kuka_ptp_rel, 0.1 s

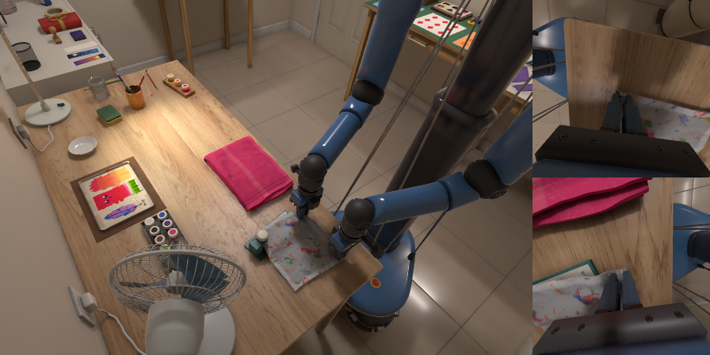R joints -18 -4 85 0 -81 -71, 382 -121 766, 0 0 -100, -100 2 0, 11. L joints -27 0 81 0 -81 -64, 387 62 766, -1 0 -100, 100 -2 -1, 11. Torso joints 776. Base. Camera 876 264 1656, -42 -49 -76, -80 60 5

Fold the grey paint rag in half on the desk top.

R: GRIP(7.8)
L: PTP_REL {A1 0.06, A2 -0.11, A3 0.13, A4 0.00, A5 -0.02, A6 -0.06}
L: GRIP(7.8)
